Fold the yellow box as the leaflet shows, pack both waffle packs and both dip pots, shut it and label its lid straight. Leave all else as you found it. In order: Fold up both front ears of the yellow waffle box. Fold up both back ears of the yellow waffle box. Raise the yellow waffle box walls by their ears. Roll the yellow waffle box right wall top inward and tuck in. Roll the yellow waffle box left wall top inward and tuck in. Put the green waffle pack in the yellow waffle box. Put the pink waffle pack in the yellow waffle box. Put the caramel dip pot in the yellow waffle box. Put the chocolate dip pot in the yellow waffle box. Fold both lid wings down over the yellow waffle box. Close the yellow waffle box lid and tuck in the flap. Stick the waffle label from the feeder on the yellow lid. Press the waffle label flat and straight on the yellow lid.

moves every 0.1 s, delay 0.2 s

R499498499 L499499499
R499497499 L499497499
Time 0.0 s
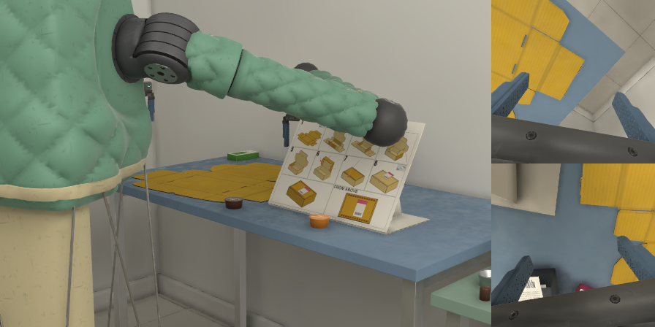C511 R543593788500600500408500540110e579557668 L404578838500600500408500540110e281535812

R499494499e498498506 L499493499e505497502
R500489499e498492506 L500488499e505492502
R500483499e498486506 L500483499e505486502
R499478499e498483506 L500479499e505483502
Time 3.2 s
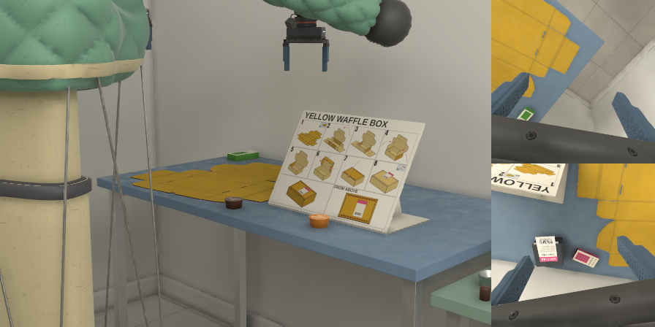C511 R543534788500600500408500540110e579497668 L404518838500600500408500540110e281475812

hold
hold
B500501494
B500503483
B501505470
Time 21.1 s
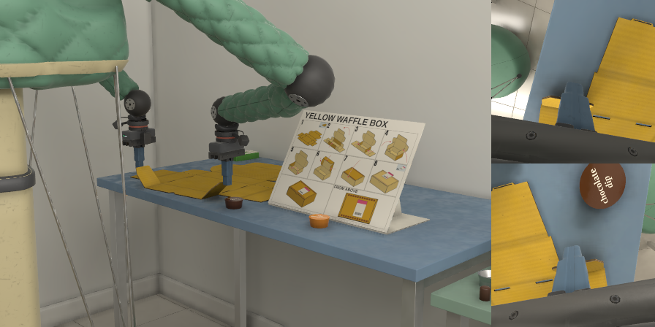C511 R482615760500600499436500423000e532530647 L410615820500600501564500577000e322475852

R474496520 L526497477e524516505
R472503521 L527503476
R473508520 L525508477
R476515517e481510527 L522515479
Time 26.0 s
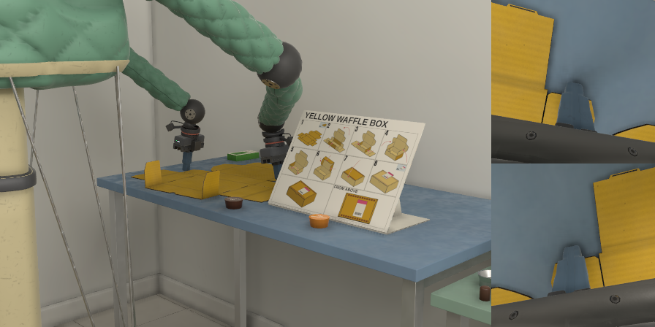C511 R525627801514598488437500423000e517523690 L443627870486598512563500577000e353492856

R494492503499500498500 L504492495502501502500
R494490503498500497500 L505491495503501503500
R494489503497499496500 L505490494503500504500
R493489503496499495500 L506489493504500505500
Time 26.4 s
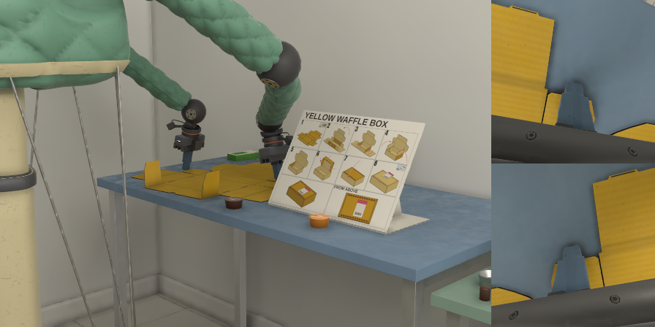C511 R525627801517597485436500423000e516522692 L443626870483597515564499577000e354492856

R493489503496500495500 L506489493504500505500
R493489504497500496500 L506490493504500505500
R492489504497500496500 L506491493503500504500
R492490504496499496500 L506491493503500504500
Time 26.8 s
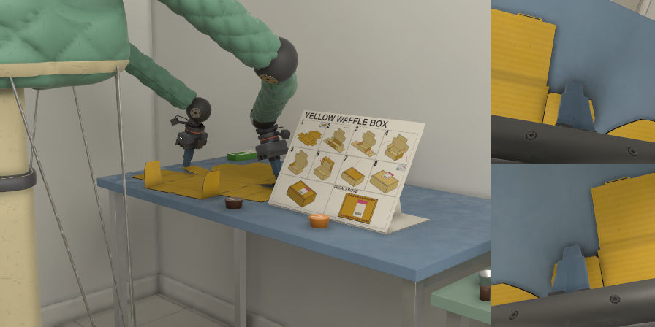C511 R525623802525594479436500423000e515520696 L443623869475594522564499577000e357492856

R492490504496499496500 L506491493503500504500
R492490504497500496500 L506490493504500504500
R493491503498500496500 L506491494503500503500
R494493503498500497500 L505493494502500503500
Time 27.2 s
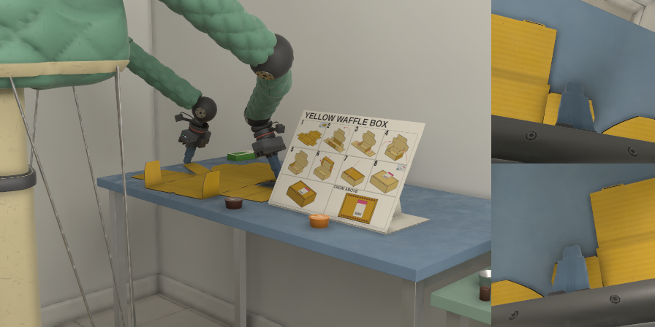C511 R524620802533590472437499423000e512518701 L444620869467590528564500577000e361493856

L504496495e513501500
Le511501500
hold
hold
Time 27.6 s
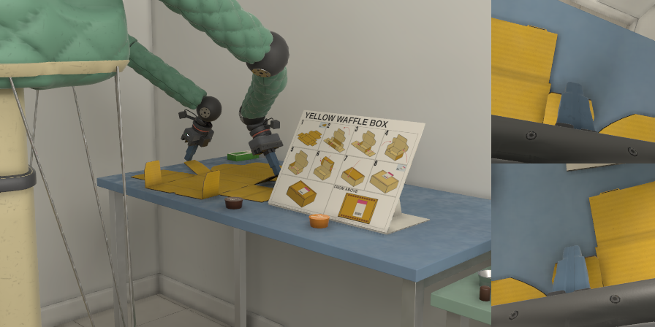C511 R524617803538587468436500423000e510517704 L445617868462587532563500577000e364493856

R502501495505499506500e504502494 L495501502495501493500
R508504490510499512500e517503479 L489505507491501488500
R511513488513500515500 L487513508488500485500
R507519491513500515500 L492519504487500485500
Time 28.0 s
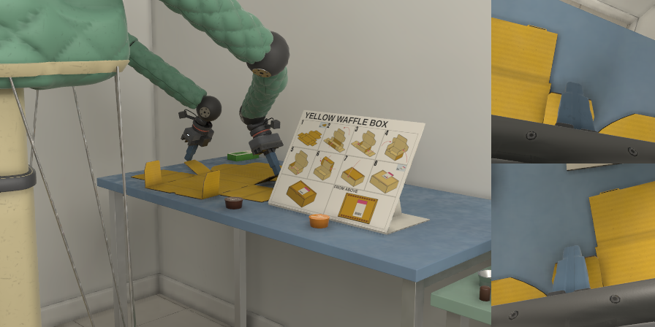C511 R524618803536588470437500423000e511517703 L445617868464588530564500577000e363492857

R503520495513500515500 L495519501487500485500
R499513500512500515500 L500512499488500484500
R494506504512500514500 L504506496489499485500
R490502506510500512500 L508502492491500488500
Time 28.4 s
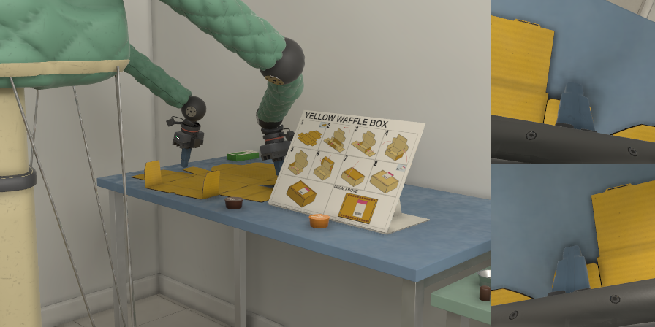C511 R527625800516598487437500422000e519521689 L441625871483598514564500577000e352490856

R493498504506500507500 L507498492494500493500
R496497501 L503496495
R495492502 L504492495
R494487503 L505487494
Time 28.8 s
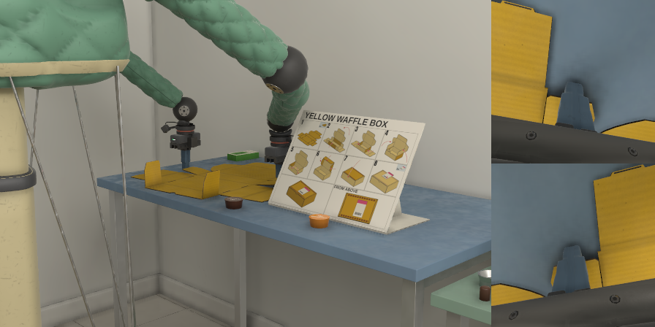C511 R525627801500600499437500423000e520526683 L443627870499600501564500577000e347489856

R492481505 L507482492
R489479506 L509480490
R486477509e497492514 L513478488
R483478512e495492517 L516478485
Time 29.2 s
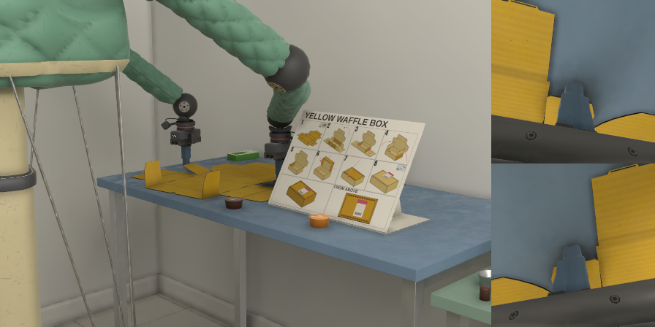C511 R524623802500600499437500423000e521524682 L444622869499600501563500577000e346487856

R478480516e490494521 L520481482
R475485518e485497524 L522486480
R473491520e481499527 L525491478
R471497521e476502530 L527496476
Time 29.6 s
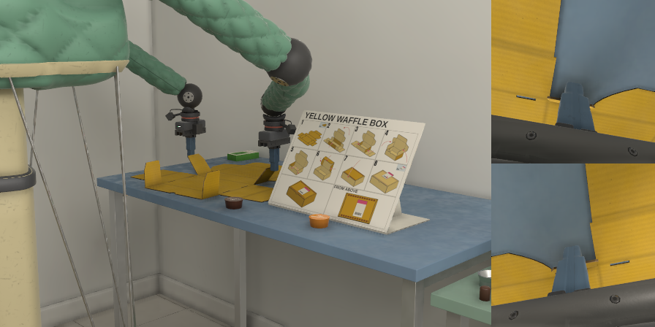C511 R519614807500600500437500422000e522521685 L449614864500600501564500577000e346485857

R473503520e473504530 L526502476
R474507519e470505530 L524507477
R476514517e467507530 L523514479
R478519515e465508529 L520520482
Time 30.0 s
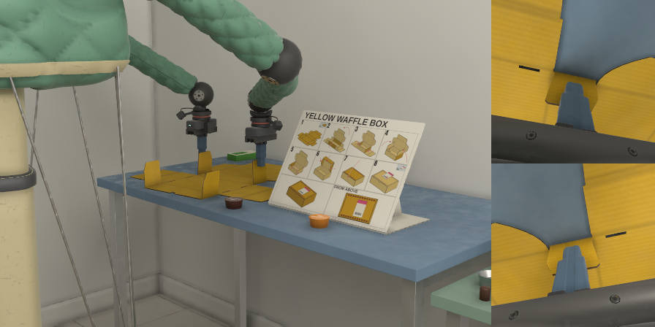C511 R508613815500600500437500422000e516521693 L460613856500600500564500577000e353488857

R484522511 L514523486
R490521507 L509521490
R496513502 L504513495
R498502499 L501503498
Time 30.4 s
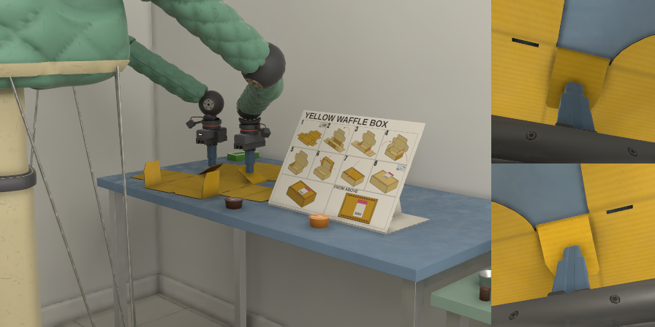C511 R500621822500600500437499422000e506524702 L468621849500600500564500577000e362495855

R503487495 L495488502
R508476491 L491476505
R515470487 L485469511e486482505
R518471483 L481470513
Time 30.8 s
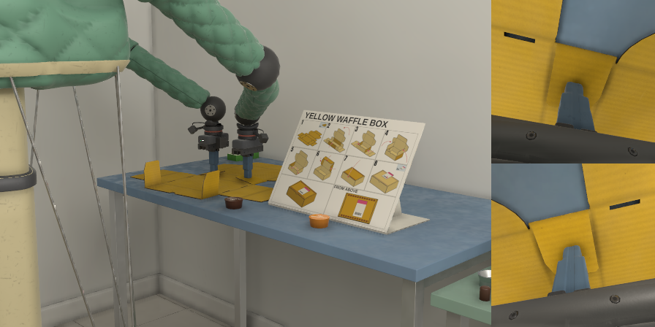C511 R499623823500600500437500422000e504525702 L469623848500600500564500577000e364497855

R521472481 L478471517
R521473481e519489488 L478474517
R517477485e514489492 L482478514
R512483489 L487483509
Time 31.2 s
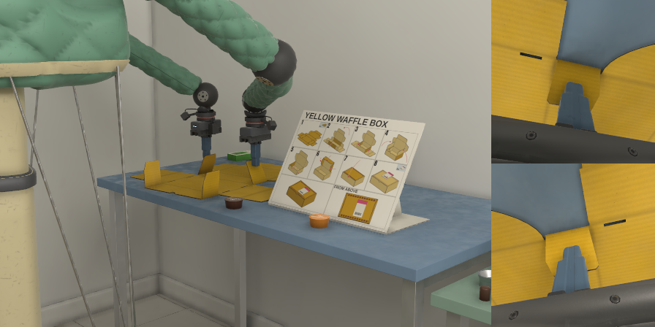C511 R506612817500600500437500422000e515521694 L462612854500600500564500577000e354488857

R506490494 L493490504
hold
hold
hold
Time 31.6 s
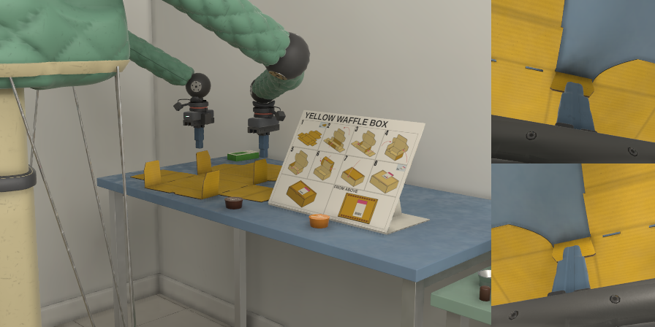C511 R512605812500600500437500422000e522517689 L456605859500600500564500577000e348483857

hold
hold
R499498497 L499497498
R499497497 L499497497
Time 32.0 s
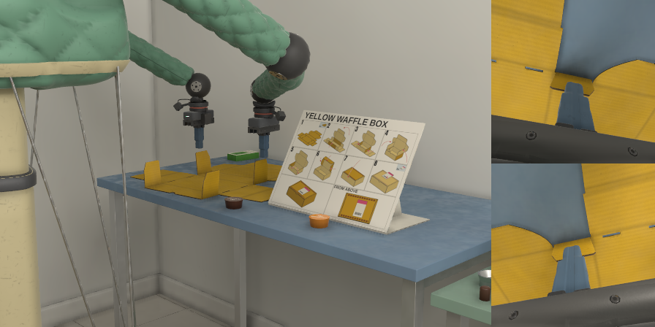C511 R512605812500600500437500422000e522517689 L456605859500600500564500577000e348483857

hold
hold
hold
R496496495501497496540 L500496499498504499540
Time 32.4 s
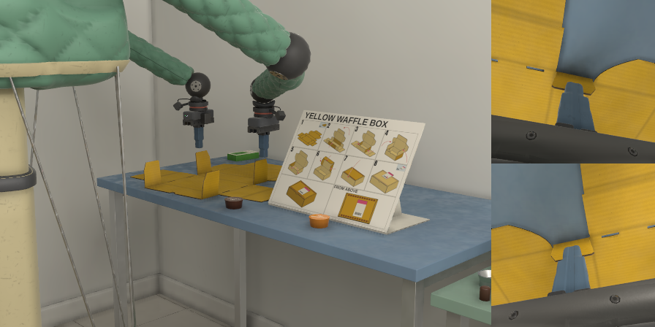C511 R512605812500600500437500422000e522517689 L456605858500600500564500577000e347483857

R491493490501492491540 L502494500494509499540
R485488483502486484540 L503490501490516499540
R480484479502480478536 L505487500486522499540
R477482475503477474500 L505486501483525498525
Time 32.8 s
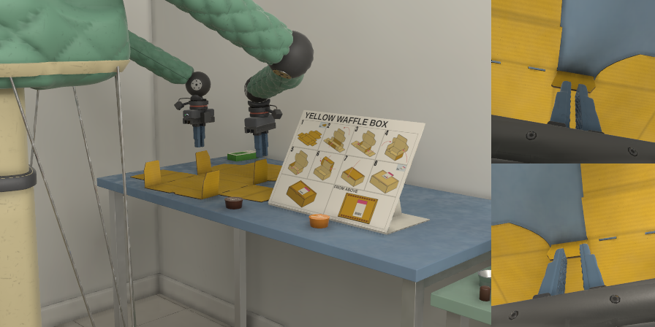C511 R510603810508600501443505418030e524516687 L457604859501600495570503572019e347483857

R475485475503477474500 L506487501483526498500
R474489474502477474500e506480507 L505489501483526498500
R475493474502478474500e503481511 L506492500483526498500
R474497472502477474500 L505495501483526498500e533516499
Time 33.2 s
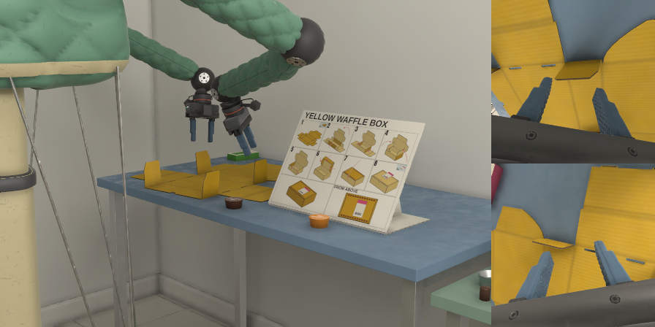C511 R500597800541590513477524406055e530509684 L459599859497596472590515541055e350483858

R472501471502477473500 L505498500483526498500e537518498
R473502472503478474500 L504501500483526498500e540521496
R472504471503478474500 L504503499483526499500e544524494
R472504470502477474500e489504513 L504504499483526499500e547525492
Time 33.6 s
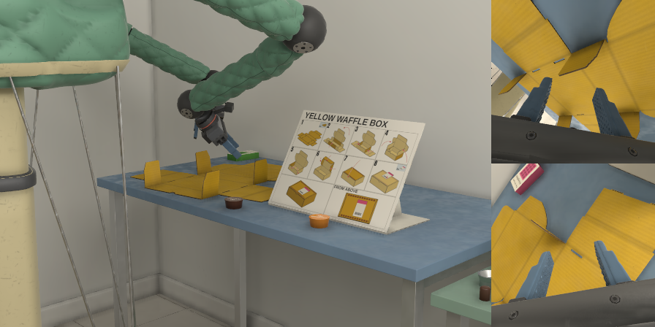C511 R489597789564570533518529406055e532501688 L461598860486587453598517502055e359487858

R473505471502477474500e491523497 L504504500484526498500e548524491
R473506471502477474500e493537483 L503505500484526498500e549524489
R474506472503479475500e494539477 L503505498485525498500e549524488
R479510478503482479500e494533480 L502508496487520499500e544522486
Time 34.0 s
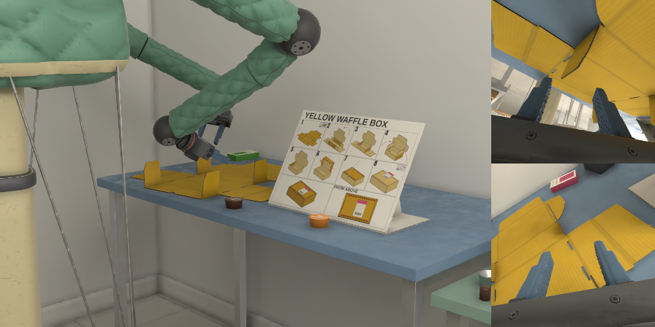C511 R478599778569543558556518419055e528503691 L463600861468575442592510463055e374495856

R485515485502486484500e493529483 L499513495490515499500
R493521494501492490500e492529483 L494519494494509500500
R498526500500496495500e491531480 L492523492498505500500
R502526504e491531478 L491523490500502500500
